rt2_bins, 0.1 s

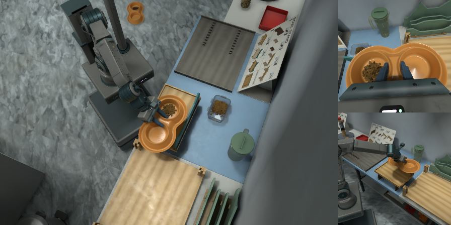R 588 21 275, 56 32 -76, 50 -86 1, 34. Base. Camera 1022 -195 1502, -34 20 -92, 57 82 -4

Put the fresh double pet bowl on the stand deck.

0 116 140 121 128 128 128 253 128 128 128
